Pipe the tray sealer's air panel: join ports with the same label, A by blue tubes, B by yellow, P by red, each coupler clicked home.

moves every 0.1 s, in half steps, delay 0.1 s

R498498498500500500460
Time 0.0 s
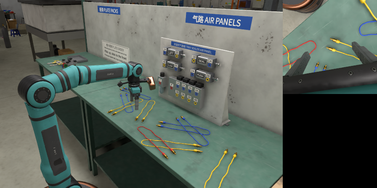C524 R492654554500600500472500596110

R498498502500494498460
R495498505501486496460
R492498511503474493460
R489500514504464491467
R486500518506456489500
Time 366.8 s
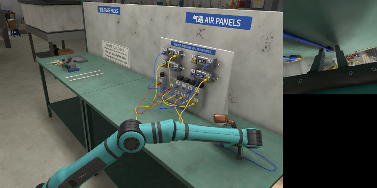C524 R606682498461560570412499452013

hold
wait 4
R501480494
R500464488
R483440481
R459426478
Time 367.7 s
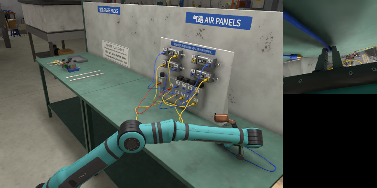C524 R606678496461560570412499452012

R428414480500508498500
R407412486500516498500
R393412498500528500500
R390414510500538500500
R392416524500542500500
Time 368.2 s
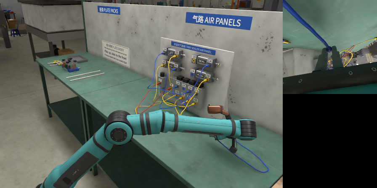C524 R592663494468560574408500461012

R392416532498544500500
R394414541498546500500
R398414546498546500500
R400414552500546498500
R404414557500546498500
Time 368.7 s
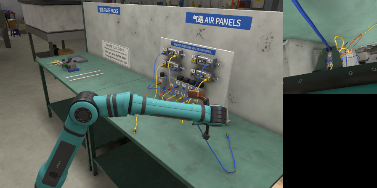C524 R569645502495560580400499494012

R406414564500546498500
R411416571500546500500
R418418578500544500500
R426420588500544500500
R439424598500546498500
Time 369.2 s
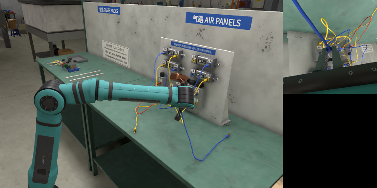C524 R554631514517561578403499522012

R451428607500546498500
R466434616500546498500
R480442625500544498500
R497452632500544498500
R511464634500546498500
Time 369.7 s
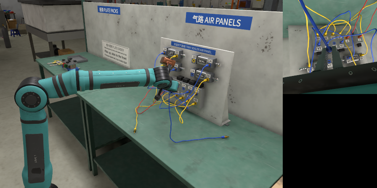C524 R546618536541561568414500552012

R532482632500546498500
R547500629502544498500
R558520623502538498500
R563540618502532498500
R556558610500522498500
